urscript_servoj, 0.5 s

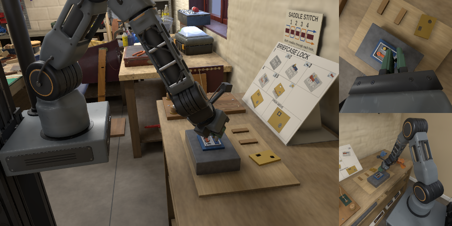R joints 29 34 117 79 38 44, 509 -116 114, 53 40 -75, 61 -79 1, 11. Torso joints 547. Base. Camera 268 -790 507, 13 90 -42, 98 -17 -5
servoj([0.5007, 0.5875, 2.0488, 1.3738, 0.6663, 0.7756])
rq_move(226)
set_torso([0.547])
set_base([0.000, 0.000, 0.0000])

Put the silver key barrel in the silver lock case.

servoj([0.5382, 0.6306, 2.0501, 1.2970, 0.8472, 0.6294])
rq_move(233)
